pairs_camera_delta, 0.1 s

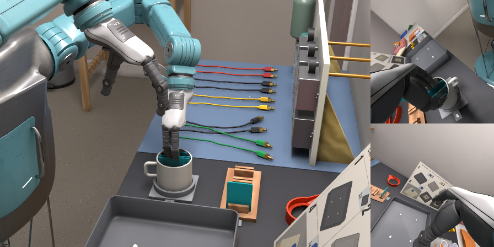R -87 -45 924, 0 87 50, 87 25 -42, 96, tips 15 -12 123, 21 106 124, 4 106 125. L -29 55 1265, 1 81 58, 9 -58 81, 30, tips 15 -23 124, 21 -68 124, 4 -69 125. Base. Camera 788, 0 -87 -50

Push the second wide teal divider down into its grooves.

R: position x=+1 y=+0 z=+0 | L: position x=+0 y=+14 z=+10 rotation rx=+0.5 ry=+0.0 rz=+0.0 grip=+3 thumb thumb_x=+0 thumb_y=+0 thumb_z=+0 index index_x=+0 index_y=-4 index_z=+2 middle middle_x=+0 middle_y=-2 middle_z=+1 | base forward=+0 left=+0 turn_left=+0.0
